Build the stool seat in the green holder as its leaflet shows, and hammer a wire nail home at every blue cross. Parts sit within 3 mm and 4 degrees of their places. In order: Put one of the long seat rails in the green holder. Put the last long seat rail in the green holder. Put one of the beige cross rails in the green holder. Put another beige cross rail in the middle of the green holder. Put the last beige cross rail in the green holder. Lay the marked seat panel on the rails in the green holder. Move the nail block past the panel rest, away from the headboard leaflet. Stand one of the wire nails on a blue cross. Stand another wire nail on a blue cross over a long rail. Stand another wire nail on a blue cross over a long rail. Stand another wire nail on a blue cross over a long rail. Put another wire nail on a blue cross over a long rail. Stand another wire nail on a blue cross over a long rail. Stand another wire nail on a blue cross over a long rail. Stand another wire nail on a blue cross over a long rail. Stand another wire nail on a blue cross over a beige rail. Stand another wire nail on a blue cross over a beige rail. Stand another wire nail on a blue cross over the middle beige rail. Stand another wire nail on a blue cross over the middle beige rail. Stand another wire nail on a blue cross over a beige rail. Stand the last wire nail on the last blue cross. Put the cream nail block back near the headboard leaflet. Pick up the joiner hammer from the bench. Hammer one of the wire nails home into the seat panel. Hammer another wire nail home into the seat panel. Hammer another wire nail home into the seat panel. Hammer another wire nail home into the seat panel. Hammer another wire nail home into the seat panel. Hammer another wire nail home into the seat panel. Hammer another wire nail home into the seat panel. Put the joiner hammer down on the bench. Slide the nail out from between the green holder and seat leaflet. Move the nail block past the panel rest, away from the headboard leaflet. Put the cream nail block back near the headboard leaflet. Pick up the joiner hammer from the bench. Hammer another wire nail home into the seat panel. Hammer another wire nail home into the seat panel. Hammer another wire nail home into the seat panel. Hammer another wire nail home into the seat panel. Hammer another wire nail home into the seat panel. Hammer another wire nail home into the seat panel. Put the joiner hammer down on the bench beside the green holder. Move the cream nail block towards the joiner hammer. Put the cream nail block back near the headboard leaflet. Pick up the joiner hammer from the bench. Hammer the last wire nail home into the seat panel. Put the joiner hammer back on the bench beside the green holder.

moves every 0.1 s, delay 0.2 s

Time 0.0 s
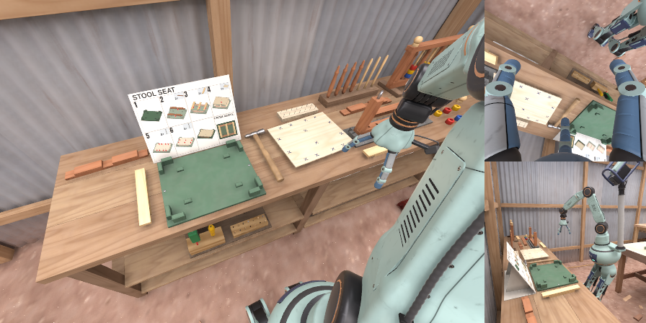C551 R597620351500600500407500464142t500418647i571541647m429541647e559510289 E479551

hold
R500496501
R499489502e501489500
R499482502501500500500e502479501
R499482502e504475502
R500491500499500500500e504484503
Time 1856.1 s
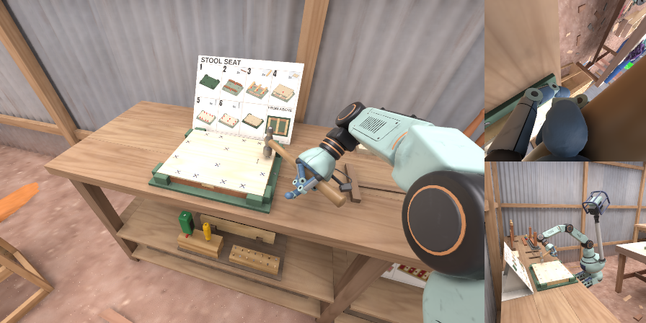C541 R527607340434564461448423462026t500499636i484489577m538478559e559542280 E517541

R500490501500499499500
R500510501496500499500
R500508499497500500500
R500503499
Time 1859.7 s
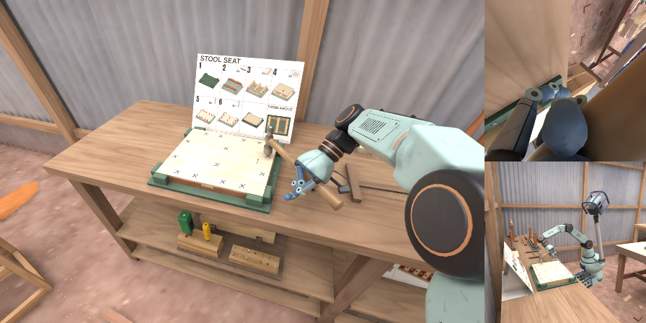C541 R528603341436569466445428457027t500499636i484489578m538478557e559541279 E517541

R497580496473505496500
R501482504505498501500
R504422502523495502500
R499499497497500499500
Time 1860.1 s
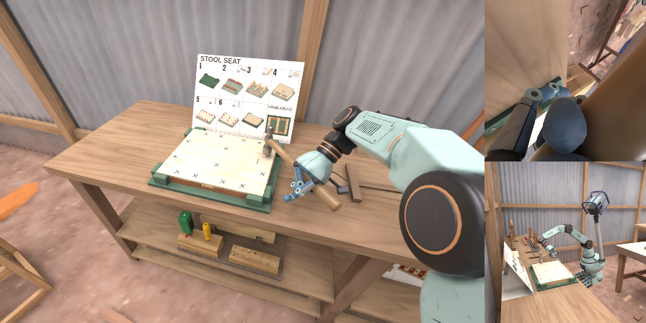C541 R528606341436568464445427459026t500499636i484489578m538478557e559543280 E517541

R497586494471506496500
R499520503493501500500
R505417505526494503500m444527459
R499469498505497500500
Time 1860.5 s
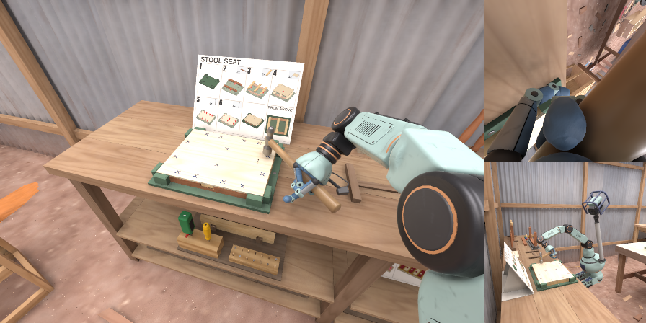C541 R527608341436567463445426461027t500499636i484490577m538478559e559543281 E517541

R496577492472506495500
R498553500482504498500
R504432507522495503500
R502443500513495501500
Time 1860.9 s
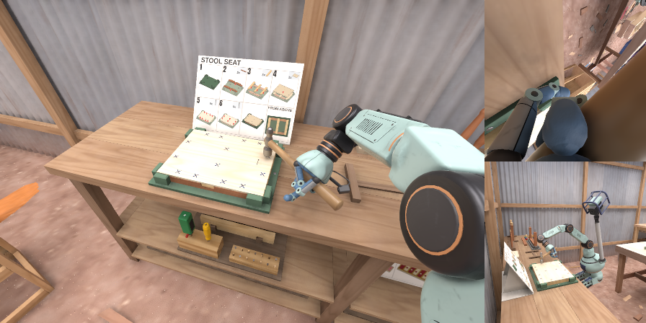C541 R527609341436567462445426462027t500499636i484490577m539477560e559542280 E517541

R498548493480503497500
R497577497473505497500
R501474505508498501500
R504423502521495501500
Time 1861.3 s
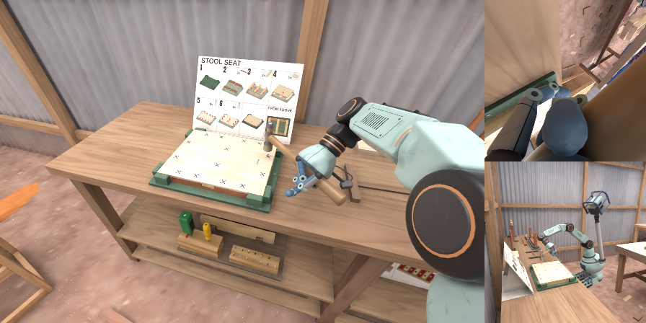C541 R527607341437567461445425463026t500499636i484490577m538478559e559541279 E517541

R499503497495500499500m443526461
R497586493471506496500
R499522501492501500500
R505418505525494503500
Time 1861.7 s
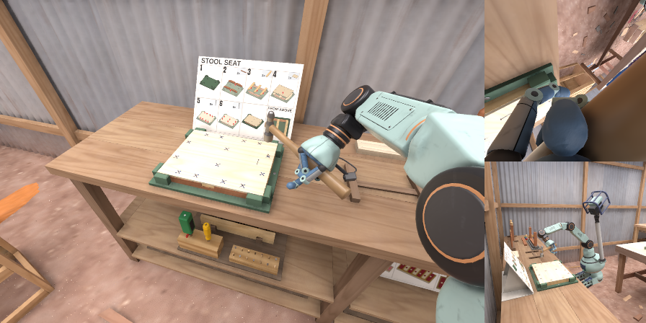C540 R528596342437571468446431452026t500500636i484489578m538478557e559538278 E517541

R499469500504497500500
R496578492472506495500
R498553499482504498500
R504434507521495503500i529523443
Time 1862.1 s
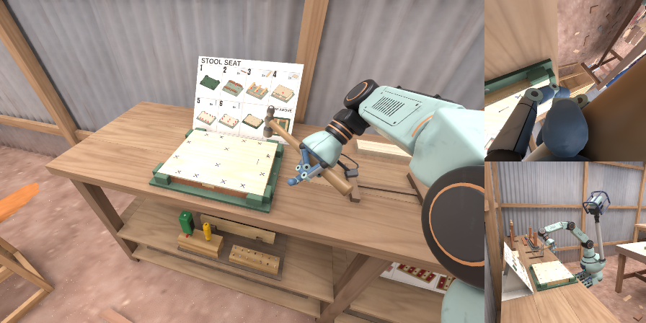C540 R528599342437570466446429455026t500500636i485489578m538478557e559536277 E517541

R502443501512495501500
R497547493481503497500
R497575496475505497500
R502468505510498502500m444527460
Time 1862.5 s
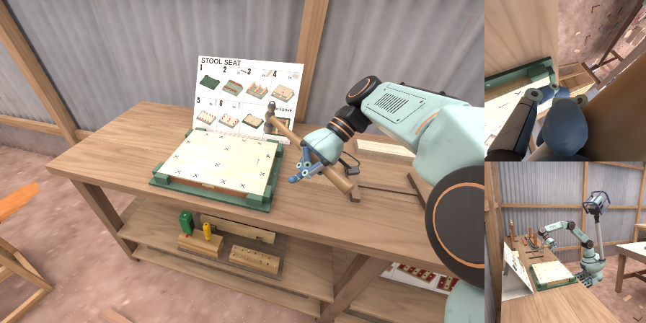C540 R528595343437571468447431451026t500499636i485490578m538478558e559536276 E517541

R504426502519495501500
R499511497492501498500
R496590494469506496500
R499534502488502499500
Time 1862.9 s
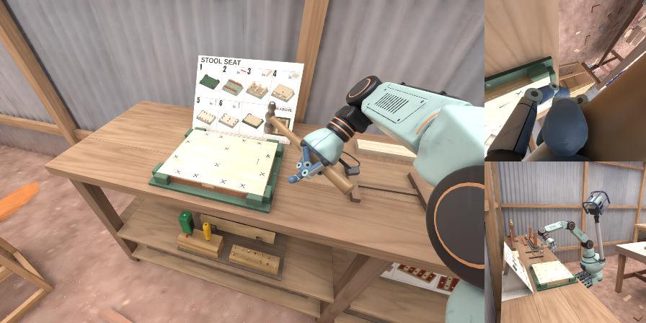C540 R528591343437572471447433448026t500499636i484490578m538478558e559535276 E517541

R504458504512498501500
R500465504
R501496501497500499500
R500510500494501499500
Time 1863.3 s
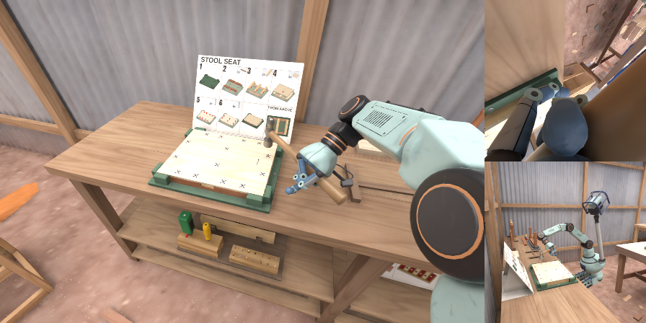C541 R528599343436570468447430453026t500499636i484490577m538478557e560540279 E517541

R500507499
R500502500500500500500
hold
R500499500503500501500
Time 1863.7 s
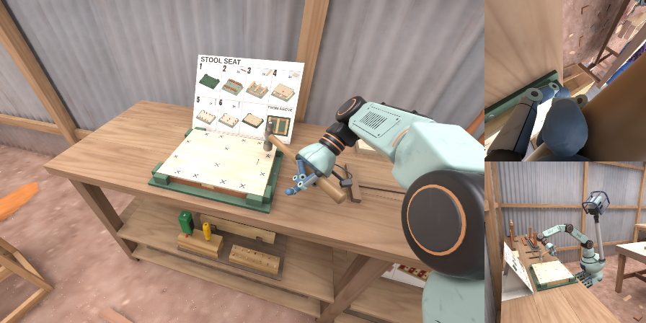C541 R528602342437568463445427459026t500499636i485490578m538478557e559542280 E517541

hold
hold
R501498501503500500500
hold
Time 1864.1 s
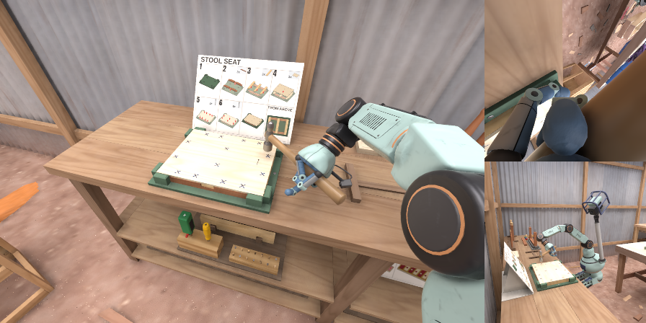C541 R528602342436568463446427459026t500499636i484490578m538478558e559542281 E517541

hold
R500493501505500500500
R501462503514498501500
R502444503519496502500
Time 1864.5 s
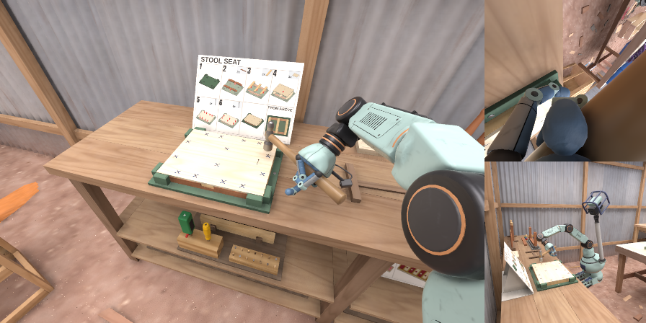C541 R528602342437568463445427459026t500499636i484490578m538478558e559542280 E517541

R499514496496501499500
R495598490469507495500
R497548498486503498500i529523443
R505428507524495503500
